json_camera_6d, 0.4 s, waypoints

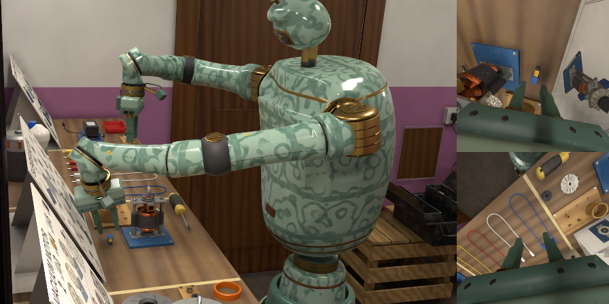R -277 -46 1803, -8 95 29, -5 28 -96, 41. L -292 181 1528, 9 82 56, -97 20 -14, 29. Base. Camera 682, 7 -95 -30
{"right": {"position": [-0.277, -0.046, 1.803], "rotation": [0.995, 0.091, -0.029, -0.054, 0.285, -0.957], "gripper": 0.041}, "left": {"position": [-0.292, 0.181, 1.528], "rotation": [0.232, 0.534, -0.813, -0.968, 0.205, -0.142], "gripper": 0.029}, "base": [0.000, 0.000, 0.000]}

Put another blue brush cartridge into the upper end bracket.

{"right": {"position": [-0.277, -0.045, 1.803], "rotation": [0.995, 0.090, -0.029, -0.054, 0.285, -0.957], "gripper": 0.041}, "left": {"position": [-0.291, 0.197, 1.534], "rotation": [0.223, 0.533, -0.816, -0.970, 0.202, -0.133], "gripper": 0.029}, "base": [0.000, 0.000, 0.000]}
